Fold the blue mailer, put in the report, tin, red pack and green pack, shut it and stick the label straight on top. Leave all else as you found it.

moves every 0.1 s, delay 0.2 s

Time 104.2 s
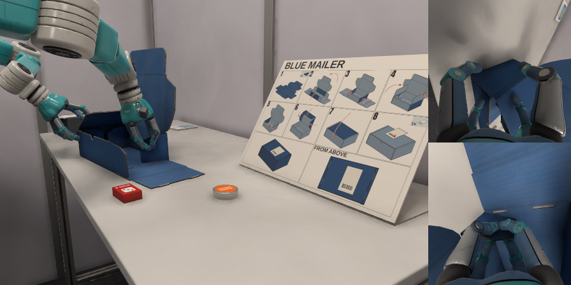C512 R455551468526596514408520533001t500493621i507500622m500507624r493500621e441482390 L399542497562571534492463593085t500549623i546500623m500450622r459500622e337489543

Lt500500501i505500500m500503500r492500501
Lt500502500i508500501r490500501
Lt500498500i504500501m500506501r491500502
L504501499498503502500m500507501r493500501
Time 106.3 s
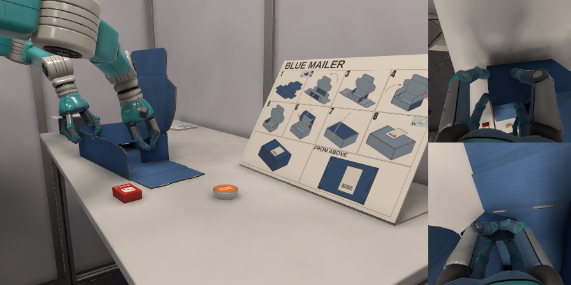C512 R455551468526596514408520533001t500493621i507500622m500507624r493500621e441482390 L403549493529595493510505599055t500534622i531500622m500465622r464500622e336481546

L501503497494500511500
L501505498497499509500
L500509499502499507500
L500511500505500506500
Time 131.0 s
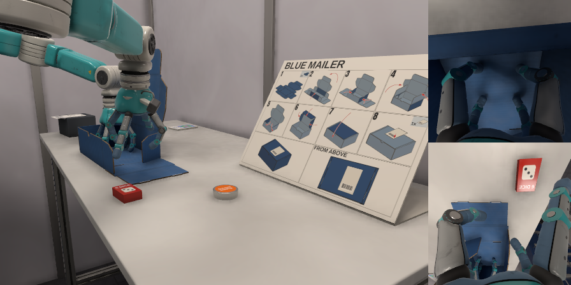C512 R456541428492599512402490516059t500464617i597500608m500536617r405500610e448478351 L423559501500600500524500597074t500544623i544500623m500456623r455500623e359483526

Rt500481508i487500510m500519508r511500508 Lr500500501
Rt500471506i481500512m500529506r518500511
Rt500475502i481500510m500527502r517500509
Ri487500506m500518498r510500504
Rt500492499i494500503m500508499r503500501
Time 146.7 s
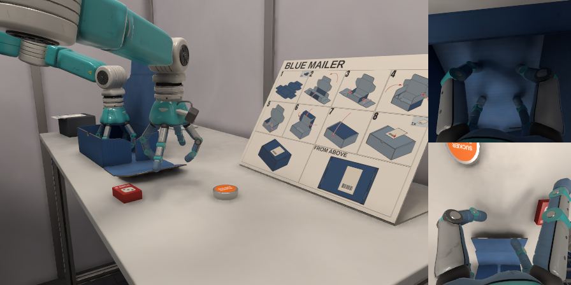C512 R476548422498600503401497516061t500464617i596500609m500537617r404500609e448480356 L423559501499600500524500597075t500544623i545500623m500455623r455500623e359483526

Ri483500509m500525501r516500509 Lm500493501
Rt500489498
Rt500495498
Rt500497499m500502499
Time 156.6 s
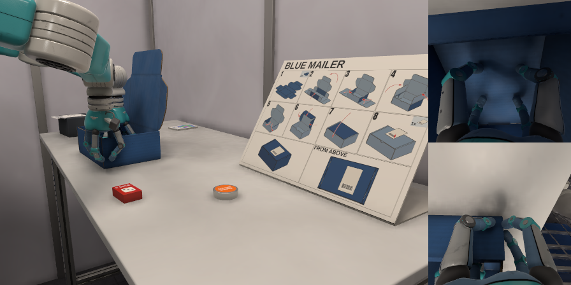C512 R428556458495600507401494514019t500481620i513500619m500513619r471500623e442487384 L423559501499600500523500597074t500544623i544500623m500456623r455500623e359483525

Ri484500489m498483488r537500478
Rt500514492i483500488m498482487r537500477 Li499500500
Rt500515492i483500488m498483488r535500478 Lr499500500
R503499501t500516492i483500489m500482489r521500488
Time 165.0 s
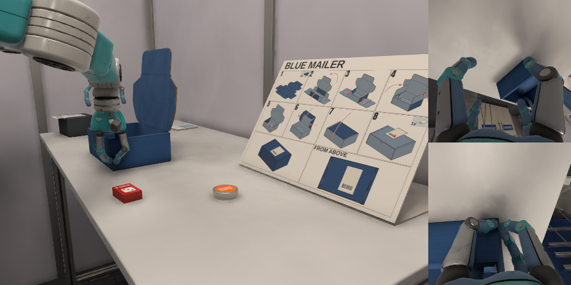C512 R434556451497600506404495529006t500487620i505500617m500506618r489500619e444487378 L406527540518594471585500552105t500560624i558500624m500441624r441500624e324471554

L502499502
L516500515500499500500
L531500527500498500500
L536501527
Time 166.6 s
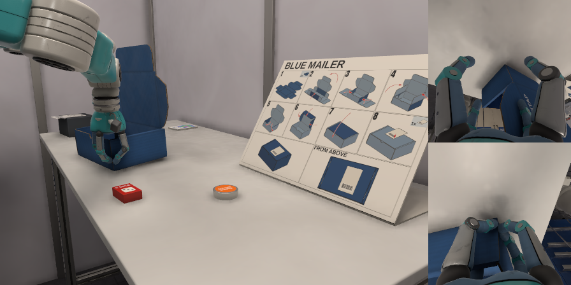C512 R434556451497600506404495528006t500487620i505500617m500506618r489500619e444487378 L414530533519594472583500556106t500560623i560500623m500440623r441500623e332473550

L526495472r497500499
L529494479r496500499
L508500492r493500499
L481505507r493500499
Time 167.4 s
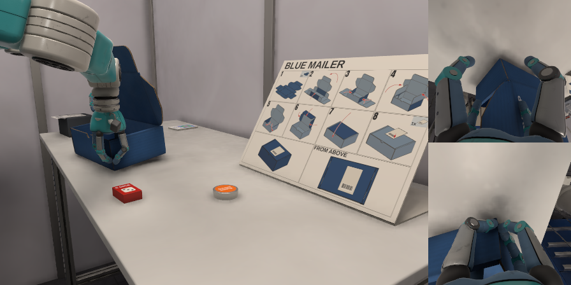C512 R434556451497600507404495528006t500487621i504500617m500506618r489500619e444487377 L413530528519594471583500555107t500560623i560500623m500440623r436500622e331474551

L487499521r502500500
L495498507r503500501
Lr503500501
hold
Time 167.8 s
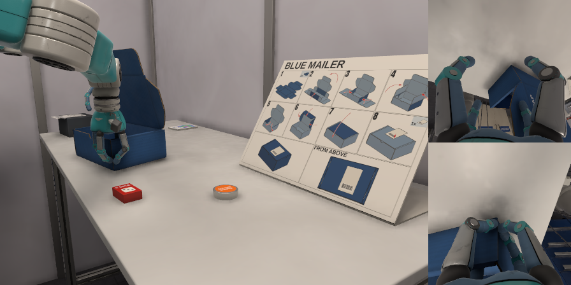C512 R434556451497600506404495528006t500487621i504500617m500506618r489500620e444487378 L407531537519594471583500555107t500560623i560500623m500440623r437500623e325473553

L500499500r502500500
Rt500518489i482500485m500479484r525500481 Lr502500500
Rt500506497i493500496m500492496r509500495
Rt500499500i501500500m500501500r499500500
Rt500498500i502500500m500502500r498500500
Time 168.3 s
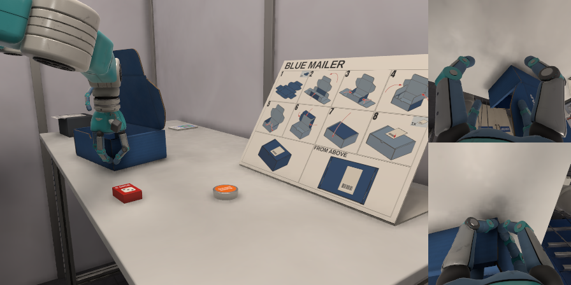C512 R434556451496600506404495528006t500486621i504500617m500506618r489500620e444487378 L407531537518594471583500555107t500560623i560500623m500440623r440500623e325473553

Rt500497500i502500500m500503500r497500500
Rt500497500i503500500m500503500r496500500
Rt500491501i512500503m500511502r490500502
Rt500491502i514500504m500513503r488500503
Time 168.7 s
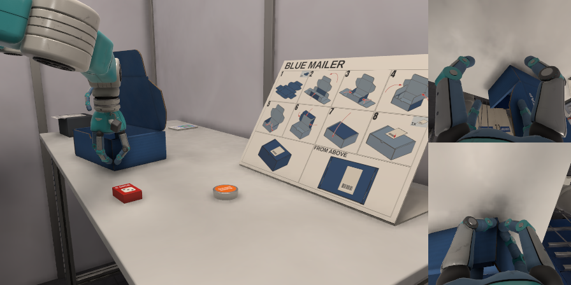C512 R434556451497600506404495529014t500483621i508500619m500509619r486500620e444487378 L408531537518594472583500555107t500560623i560500623m500440623r440500623e325473553

Rt500495501i513500503m500511503
Rt500499501i508500502m500507502r496500502
R499496500t500497500i509500501m500508501r495500500
R499480499t500493500i510500501m500510501r492500500
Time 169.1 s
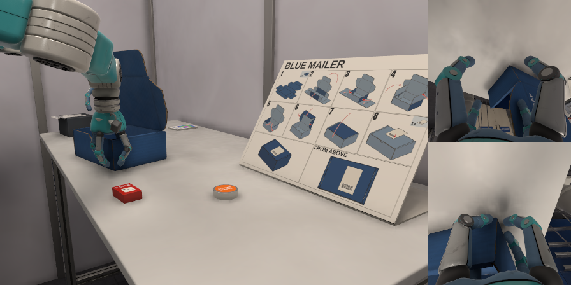C512 R434556451497600506404495529033t500475623i520500622m500521622r476500622e444487378 L408531537518594472583500555107t500560623i560500623m500440623r440500623e325473553

R499462499t500496500i505500500m500505500r496500500
R499454500t500490500i511500500m500511500r490500500
R498456503500499499500t500496500i505500500m500505500r496500500
R497467512500496498500t500489500i512500500m500512500r489500500
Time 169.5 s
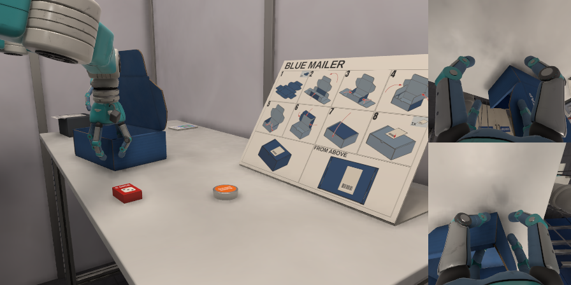C512 R434548451497600507404495529047t500470623i529500623m500529623r470500623e445483377 L408531537518594471583500555107t500560623i560500623m500440623r440500623e325473553

R496478522500493496500t500497500i504500500m500504500r496500500
R495488532500490494500t500490500i511500500m500511500r489500500
R493494540501487492500t500497500i504500500m500504500r496500500
R492496544501486491500t500489500i511500500m500511500r489500500
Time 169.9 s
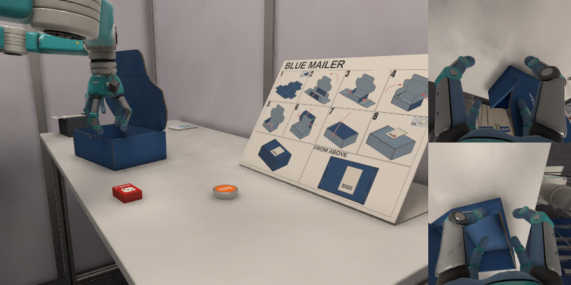C512 R434534456500600507403498524065t500460623i539500623m500539623r461500623e446475382 L408531537518594472583500555107t500560623i560500623m500440623r440500623e325473553

R493496541501487492500t500489500i511500500m500511500r489500500
R496497525500492495500t500491500
R498499508
hold
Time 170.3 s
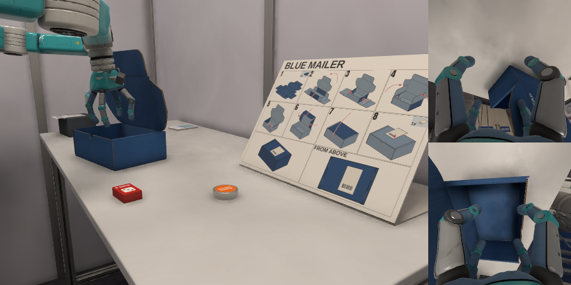C512 R431532474510599508401509504086t500450623i549500623m500549623r451500623e439473399 L408531537518594472583500555107t500560623i560500623m500440623r440500623e325473553

hold
hold
hold
R499498499
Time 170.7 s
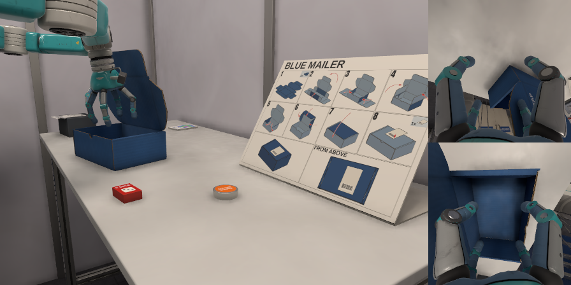C512 R431532477511599508401511502095t500446623i554500623m500554623r446500623e438473401 L408531537518594472583500555107t500560623i560500623m500440623r440500623e325473553

R498497499
hold
hold
hold
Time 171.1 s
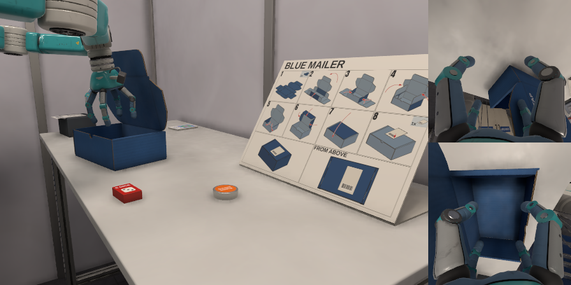C512 R431532477511599508401511502095t500446623i554500623m500554623r446500623e438472401 L408531537518594472583500555107t500560623i560500623m500440623r440500623e325473553

R502514500501499499500 L498498499500498500500
R503529501 L497497500500496500500
R502537501500499501500 L496497501500496500500
R501538500498499502500 L496496500500496499500e493494503
R500537500496500504500 L496496500500496500500
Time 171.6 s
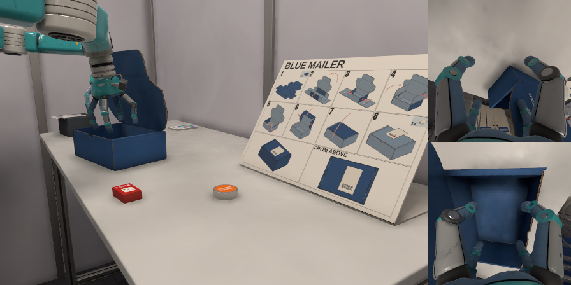C512 R432538477512599509401512501095t500446623i554500623m500554623r446500623e437476401 L407530537519594472582500558107t500560623i560500623m500440623r440500623e324473553

R499533500495500505500 L496496500500496500500
R499525500495500505500 L496496501500495500500
R500517499495500505500 L495496500500494500500
R500511499 L495496499500495500500
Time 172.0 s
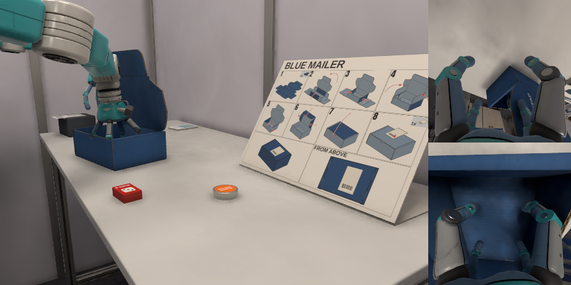C512 R432556477505600503400505500095t500446623i554500623m500554623r446500623e432486406 L406529538521594474578500563107t500560623i560500623m500440623r440500623e321471554

R499508500 L495497500500495500500
R499509500 L496498499500496500500
R499510500 L495499497500497500500
L491503491
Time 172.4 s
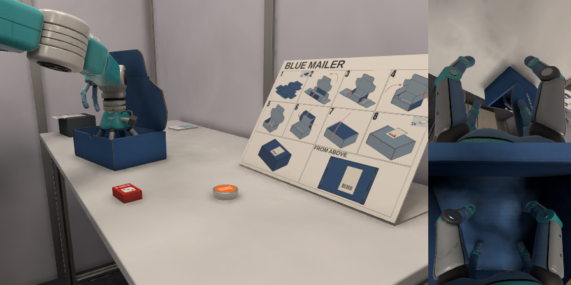C512 R432560477501600499400501500095t500446623i554500623m500554623r446500623e430488408 L404528538523594476572500569107t500560623i560500623m500440623r440500623e319470555

R499510499 L486506484
Rr499500501 L485509478
Ri499500501m500500501r498500501 L488509474r499500500
L494508473
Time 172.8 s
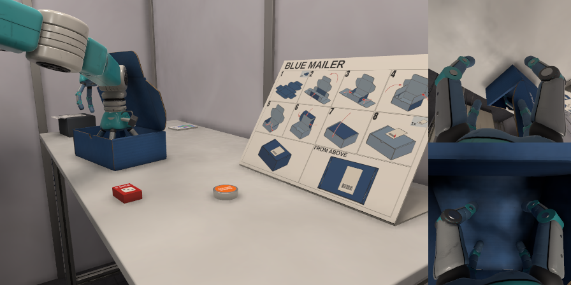C512 R432560477500600499400500500095t500446623i555500622m500554622r447500623e430488408 L400529534524594476571500571107t500560623i560500623m500440623r440500623e316470556

L499507473
L500506480
Ri498500502m500500502 L500503491r496500500
Rr497500501 L501501498r495500499
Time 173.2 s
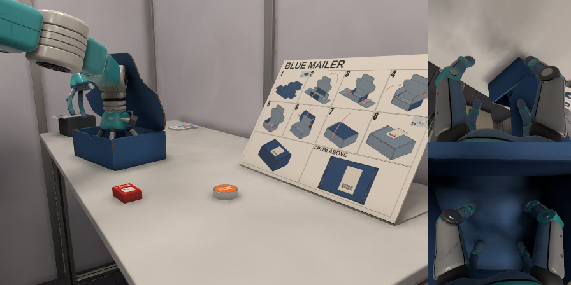C512 R432560477500600500400500499095t500446623i555500622m500554623r447500623e430488407 L397533524525594476570499572107t500560623i560500623m500440623r443500623e315471556

Lr495500499
Rr496500500 Lr495500499
hold
Lr495500499
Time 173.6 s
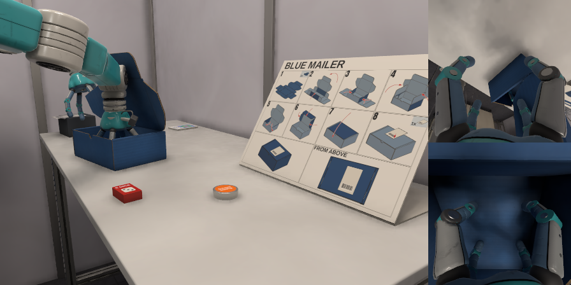C512 R432560477500600499400500499095t500446623i555500623m500554624r447500624e430488408 L397533522524594476571500571107t500560623i560500623m500440623r441500623e316472556

Rr496500500 L502499498
L508498490500500500500
Rm500501500r495500500 L514497483
Ri498500500 L520494484
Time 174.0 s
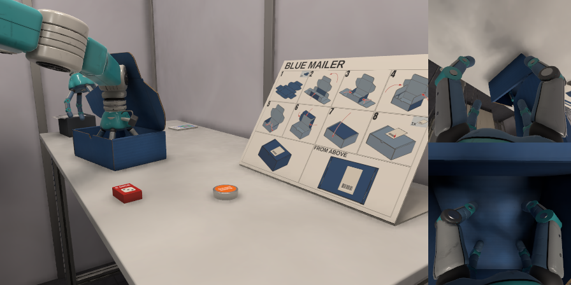C512 R432560477500600499400500499095t500446623i555500623m500554624r447500623e429488408 L397534521524594476571500571107t500560623i560500623m500440623r440500623e316472556

L524491489
L525490495
L525489500r495500499
Ri497500501r495500499 L526490506
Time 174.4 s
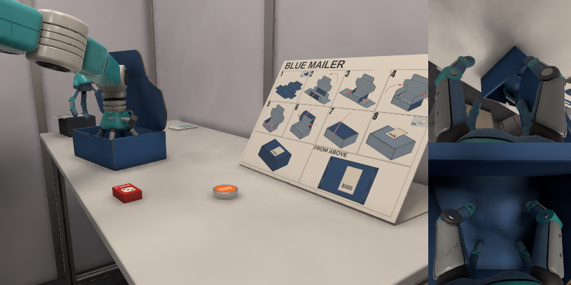C512 R432560477500600499400500499095t500446623i555500623m500554623r447500623e430488408 L404532515524594476571500571107t500560623i560500623m500440623r440500623e324472553

L521491509
Rr495500499 L497497508
L472502508
L462504514r498500500
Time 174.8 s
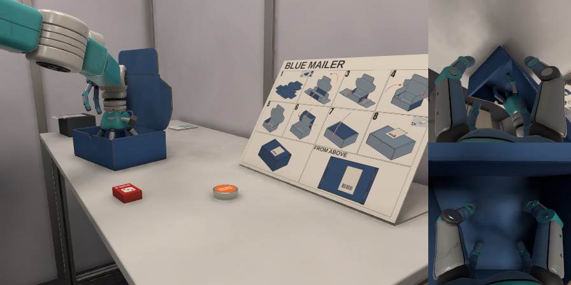C512 R432560477500600499400500499095t500446623i555500623m500554623r444500623e429488408 L414527517524594476571500570107t500560623i560500623m500440623r439500623e331471551

Rm500500501r498500500 L465503521
Rr499500501 L469502528r501500500
Rr500500501 L472500531r503500501
L482499521r504500501
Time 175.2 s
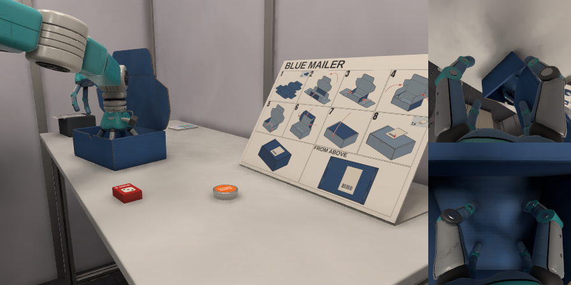C512 R432560477500600499400500500095t500446623i555500623m500554623r443500622e429488408 L401529523524594476571500571107t500560623i560500623m500440623r436500623e319470555

Rr501500500
Ri496500501r501500500
Ri496500502r502500501 Lr501500500
hold
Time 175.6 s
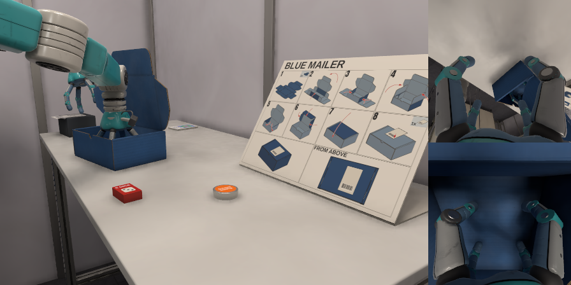C512 R432560477500600499400500500095t500446623i555500623m500554623r443500623e429488408 L393529531524594476571500571107t500560623i560500623m500440623r439500623e309469557

Rr503500501
Rm500500501 L501500501
Ri496500501r504500501 L502500502
hold
Rr505500501
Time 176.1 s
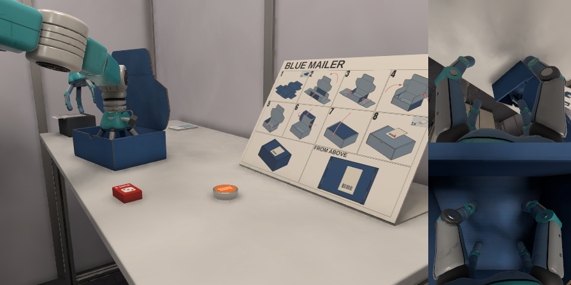C512 R432560477500600499400500500095t500446623i554500623m500554623r443500623e429488408 L393529531524594476571500571107t500560623i560500623m500440623r440500623e310469557

hold
Rr506500500
R499499498501500498500
R498479498503500496500r507500500
R497457498504500495500i498500500r502500500
R495444496504499496500i502500499r498500500
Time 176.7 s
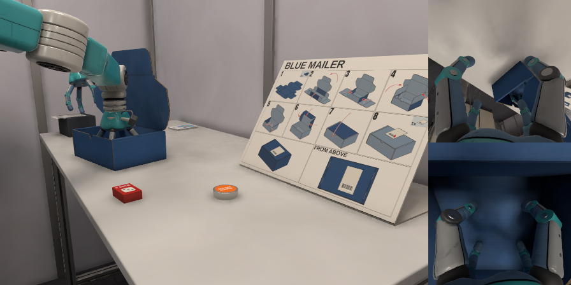C512 R432559477501600499400501499095t500446623i552500624m500555624r448500623e431486406 L394529532524594476571500571107t500560623i560500623m500440623r440500623e310469557

R496451494503499497500i503500499m500500499r497500500 L495498495500498500500t500498500i496500500m500503500r503500500
R500468492503498499500 L490499488501494502500t500493501i490500501m500509501r509500501
R502480490502497501500i502500500r498500500 L486500482502491503500t500497501i496500501m500503501r503500501
R502483489502497501500 L485499479502491503500t500492501i488500501m500512501r512500501
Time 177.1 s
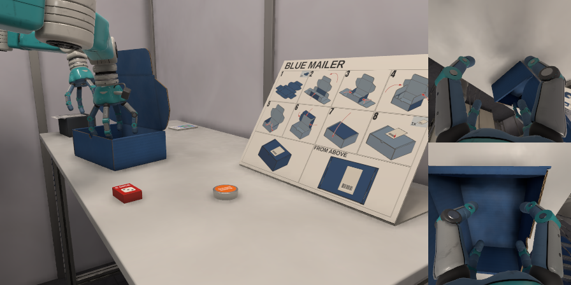C512 R431539475507600505400507499095t500446623i553500623m500554623r447500623e438476401 L393529531524594477569500572104t500559623i558500623m500441623r442500623e309468557

R507484483504494502500t500499500i502500500m500501500r498500500 L482498476502489504500t500502500i499500500m500500499r500500499e499493500
R515487471507489505500 L477498471502486505500t500495499i490500499m500510499r510500499e500491500
R522490463508486506500t500498500i502500500m500502500r497500500 L480499465502484506500t500501499i504500499m500497499r496500499e507498499
R524492462508485506500t500498500m500502500r498500500 L488500463503483506500t500500499e519504497
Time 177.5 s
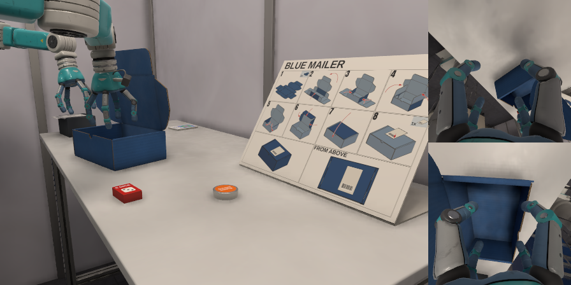C512 R433533471504599509400505493096t500446623i555500623m500554623r446500623e441473394 L387529523522596482559501581091t500553624i550500624m500449624r450500624e308467558

R524493469507486504500t500498500i502500500m500502500r498500500 L499500467503485505500t500501500r495500500e529505495
R522497477505489502500 L508501474502488504500
R521498482504491501500t500499500m500501500 L514500478501490504500i501500500
R521497485504492501500m500501500r499500500 L515500479501491503500
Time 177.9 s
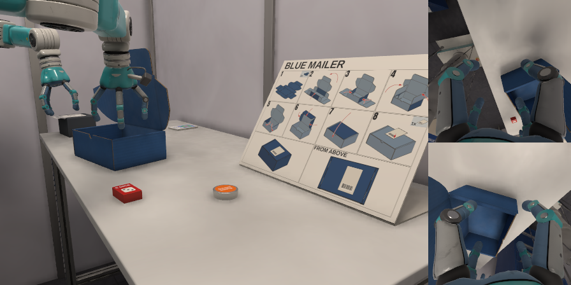C512 R444529455492597521404499471100t500443623i557500623m500557623r443500623e448474370 L382530507517598492536501593093t500554623i553500623m500447623r447500624e318467556

R526498482505491500500t500498500i502500500m500502500r498500500 L519501474502489504500t500499500i499500500m500501500r501500500
R535498477506488499500t500499500 L526501466503485505500
R543499476507485499500t500498500i502500500m500502500r498500500 L534501463504485505500
R546499480507484498500t500499500 L539500468504488504500
